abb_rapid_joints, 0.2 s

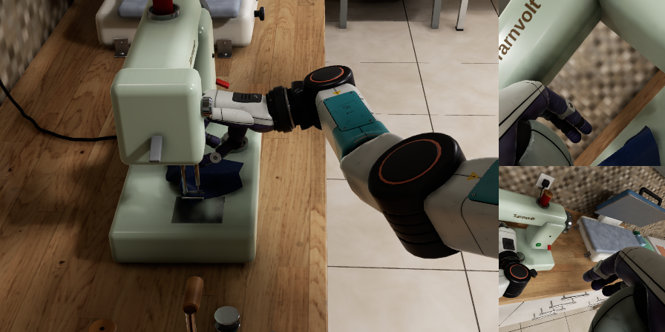R joints 120 30 -77 102 -96 99 -110, 483 -45 460, 0 0 -100, 100 0 0, 93, tips 15 -10 122, 21 103 119, 4 105 123, -13 105 119, -28 101 98. L joints 67 4 -70 39 -16 -81 86, 762 191 107, 34 56 -76, -61 -49 -63, 37, tips 15 -22 122, 23 -74 123, 7 -74 123, -9 -31 78, -18 -32 70. Torso joints 483. Camera -1 705 704, 64 -52 -57, -65 -76 -3
T_ROB_R: MoveAbsJ [119.6,30.4,-77.3,101.9,-95.9,99.5,-109.9], vmax, fine, tool0;
T_ROB_R: g_MoveTo 93.1;
T_ROB_R: Set_thumb [14.9,-9.7,122.0];
T_ROB_R: Set_index [21.3,103.4,119.1];
T_ROB_R: Set_middle [3.9,105.1,122.9];
T_ROB_R: Set_ring [-12.5,105.4,119.5];
T_ROB_R: Set_little [-28.4,101.5,98.4];
T_ROB_L: MoveAbsJ [67.4,3.8,-70.4,39.0,-16.4,-80.9,86.0], vmax, fine, tool0;
T_ROB_L: g_MoveTo 37.2;
T_ROB_L: Set_thumb [14.9,-21.6,121.7];
T_ROB_L: Set_index [23.5,-73.8,123.0];
T_ROB_L: Set_middle [6.6,-73.7,123.1];
T_ROB_L: Set_ring [-8.6,-31.5,78.1];
T_ROB_L: Set_little [-18.4,-31.9,70.4];
Set_torso [482.7];

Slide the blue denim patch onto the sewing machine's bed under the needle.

T_ROB_L: MoveAbsJ [67.5,4.6,-68.7,45.5,-15.0,-86.3,83.6], vmax, fine, tool0;
T_ROB_L: g_MoveTo 56.8;
T_ROB_L: Set_thumb [14.9,-10.6,121.7];
T_ROB_L: Set_index [23.5,-84.8,123.0];
T_ROB_L: Set_middle [6.6,-84.7,123.1];
T_ROB_L: Set_ring [-8.7,-31.0,77.5];
T_ROB_L: Set_little [-17.9,-32.6,70.0];
